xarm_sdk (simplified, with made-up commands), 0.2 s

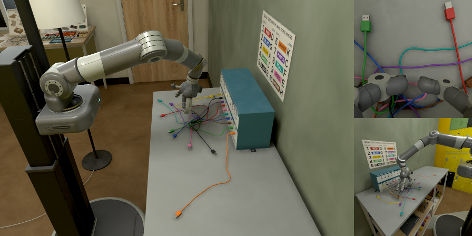R 555 290 75, -26 1 -96, -8 100 4, 12, tips 0 -19 158, 30 124 157, 0 16 160, -30 125 157. Base. Camera 510 -1015 893, 0 83 -55, 100 -4 -5
arm.set_servo_cartesian([554.8, 289.9, 74.6, 177.8, -15.2, -174.7])
arm.set_gripper_position(65)
arm.move_thumb(0.0, -18.6, 157.8)
arm.move_index(30.3, 124.4, 157.3)
arm.move_middle(0.0, 16.4, 160.1)
arm.move_ring(-30.3, 124.5, 156.8)
base.move(0.0, 0.0, 0.0)

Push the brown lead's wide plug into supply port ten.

arm.set_servo_cartesian([569.4, 310.4, 70.4, 177.8, -15.2, -183.2])
arm.set_gripper_position(68)
arm.move_thumb(0.0, -18.6, 158.2)
arm.move_index(30.3, 125.3, 156.2)
arm.move_middle(0.0, 16.7, 160.2)
arm.move_ring(-30.3, 124.6, 156.7)
